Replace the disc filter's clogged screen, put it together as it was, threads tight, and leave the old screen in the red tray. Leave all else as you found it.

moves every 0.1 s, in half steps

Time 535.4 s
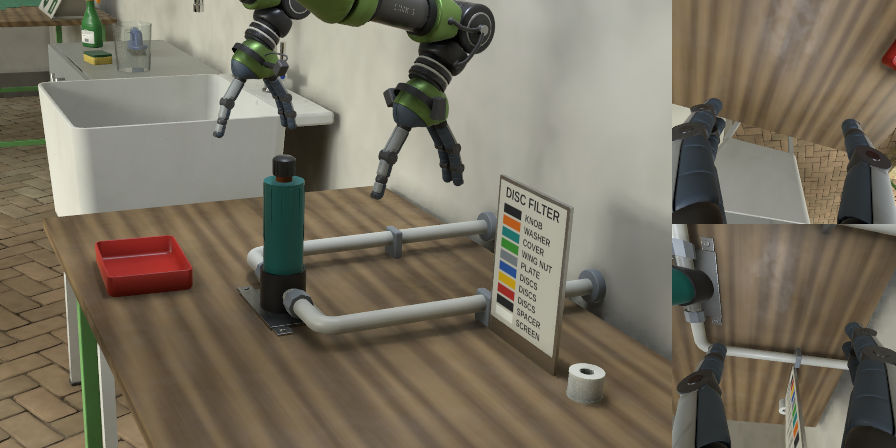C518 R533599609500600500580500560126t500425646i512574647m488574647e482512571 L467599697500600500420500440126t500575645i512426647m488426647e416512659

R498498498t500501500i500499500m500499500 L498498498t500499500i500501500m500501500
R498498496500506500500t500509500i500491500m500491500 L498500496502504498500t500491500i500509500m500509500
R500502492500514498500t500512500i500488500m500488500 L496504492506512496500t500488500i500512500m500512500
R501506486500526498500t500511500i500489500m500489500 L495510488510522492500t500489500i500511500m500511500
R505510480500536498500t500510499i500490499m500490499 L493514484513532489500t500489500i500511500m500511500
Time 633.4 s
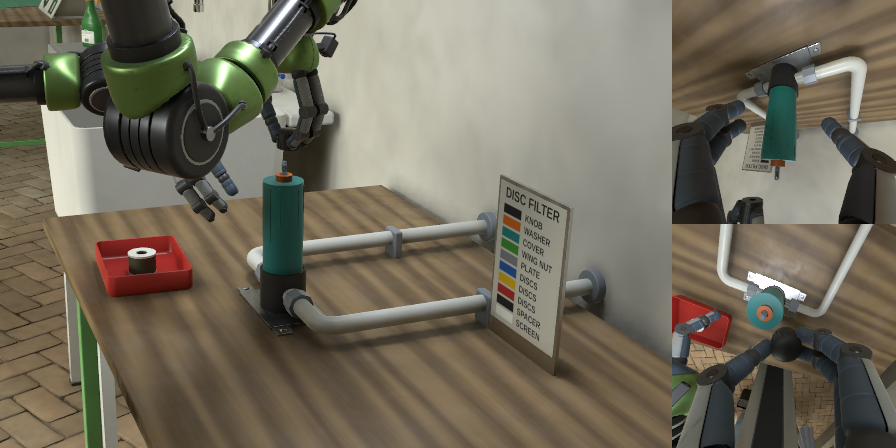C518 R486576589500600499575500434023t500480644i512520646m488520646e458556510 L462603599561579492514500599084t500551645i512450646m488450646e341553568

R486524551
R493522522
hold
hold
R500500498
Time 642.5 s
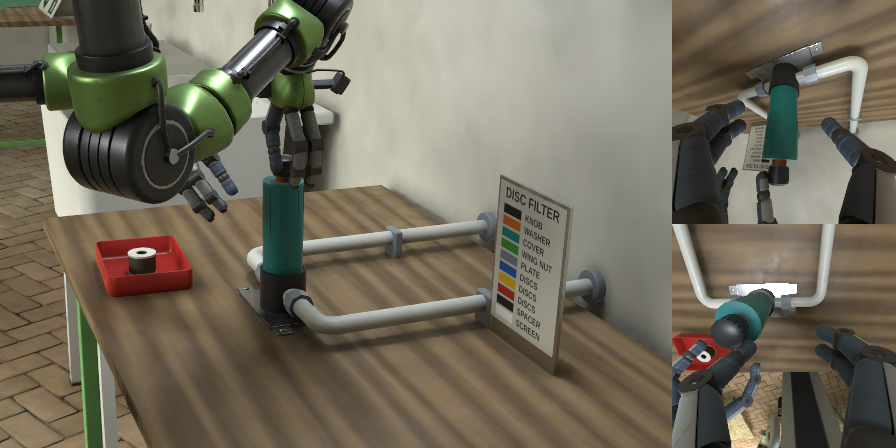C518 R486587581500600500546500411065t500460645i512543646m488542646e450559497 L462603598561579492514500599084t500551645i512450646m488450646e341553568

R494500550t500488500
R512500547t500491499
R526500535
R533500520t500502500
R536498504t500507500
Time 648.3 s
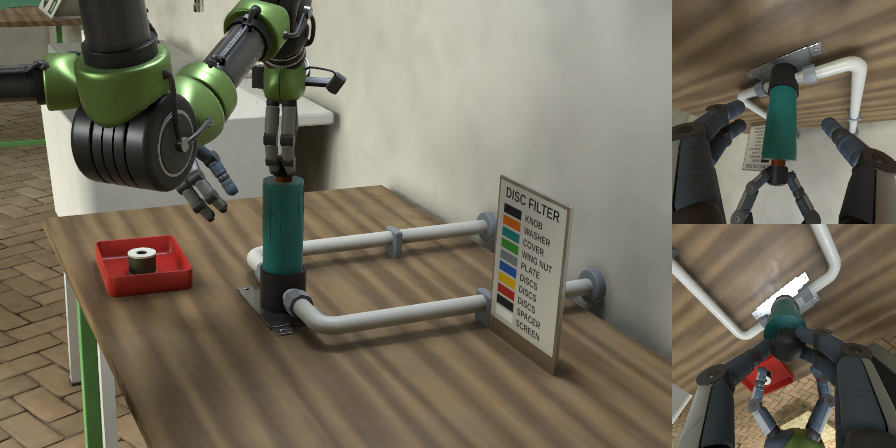C518 R485588596500600500487500401024t500480644i512521646m488521646e450559503 L462603598561579492514500599084t500551645i512450646m488450646e341553568

R498498498500484500500t500498500i500501500m500501500
R498498498500458500500t500497500i500502500m500503500
R496500498500428500500t500497500i500503500m500504500
R498500498500404500500t500494501i500506500m500506500
R498500498500388500500t500494501i500506500
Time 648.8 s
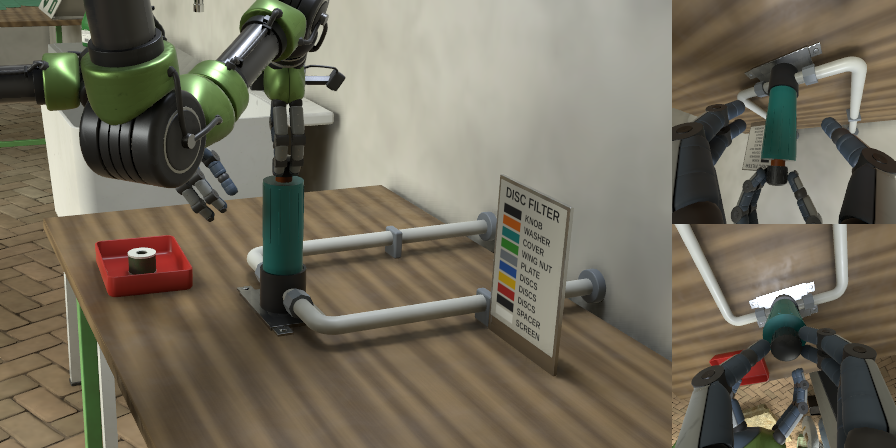C518 R484588596501600499530499405034t500475645i512526647m488527647e452558505 L462603599561579492514500599084t500551645i512450646m488450646e341553568

R498498498502380502500t500495501
R498498498502384502500t500497500i500502500
R498496498502396502500t500498500
R498496498500422500500t500505500i500495500m500495500
R498498498500454500500t500504500
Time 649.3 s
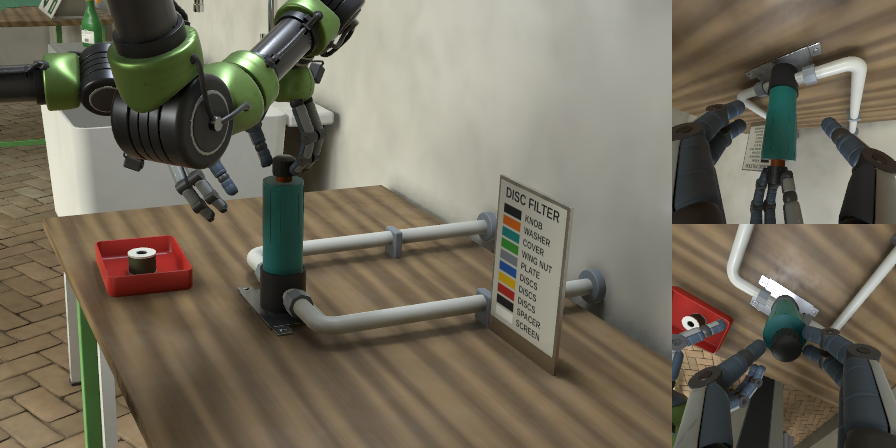C518 R484588596501600500587500451037t500473645i512527647m488527647e458555513 L462603599561579492514500599084t500551645i512450646m488450646e341553568

Rt500504500i500495500m500495500
R498498498500496500500t500505500i500495500m500495500
R500498498i500495500m500495500
Rt500499500i500499500m500499500
Rt500503499i500496499m500496499
Rt500511496i500490497m500490497
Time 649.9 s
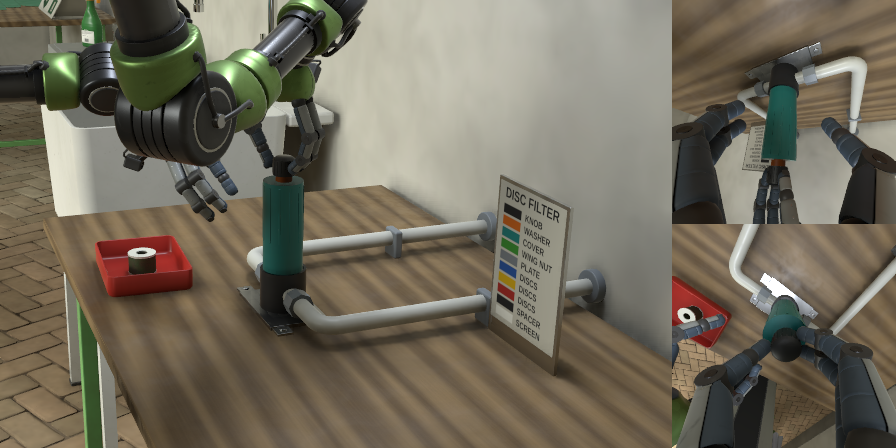C518 R484588596500600500589500455028t500477645i512522647m488523647e459555515 L462603598561579492514500599084t500551645i512450646m488450646e341553568

Rt500519492i500485494m500484494
Rt500518492i500485494
R498498498500502500500t500518492i500484494m500483494
R498496498500512500500t500518493
R498496498500524500500
R498498498500538500500
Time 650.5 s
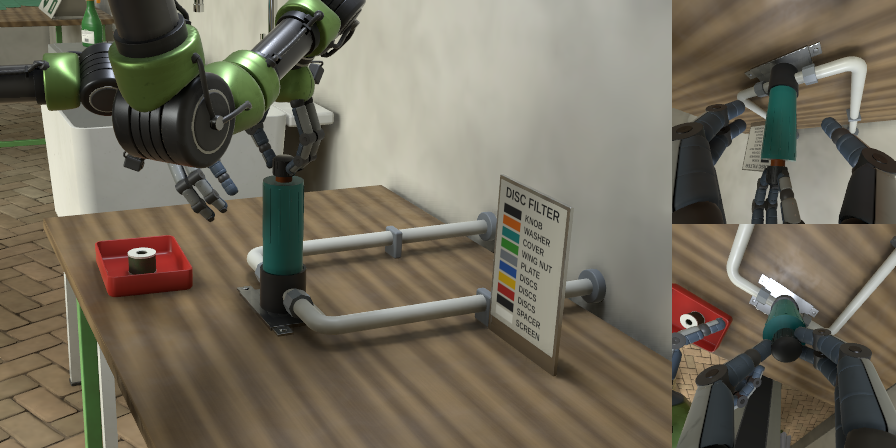C518 R484588596501600500586500449023t500481644i512520646m488521646e458555514 L462603599561579492514500599084t500551645i512450646m488450646e341553568

R498498498502548500500
R498498498502554500500
R498496498502554500500
R498498498500554500500
R498498498500554500500
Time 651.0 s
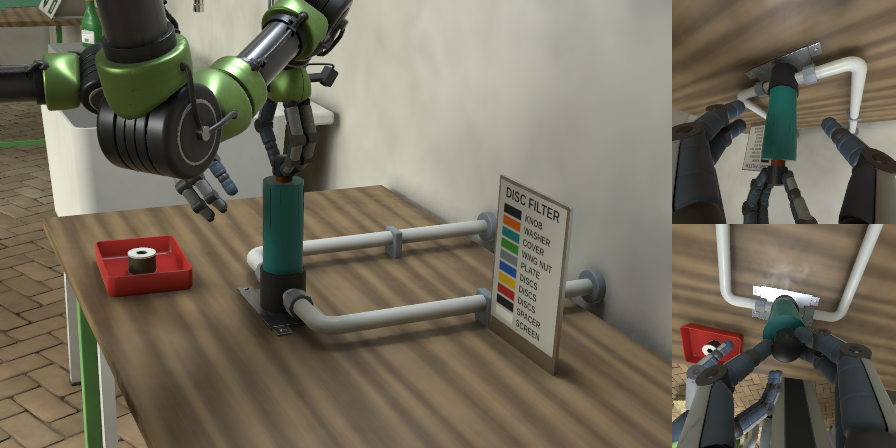C518 R484588596501600500559500419023t500481644i512520646m488521646e455557509 L462603599561579492514500599084t500551645i512450646m488450646e341553568

R498496500500554500500
R498496498502554500500
R498496498502552500500
R498498498502552500500
R498498500500554500500
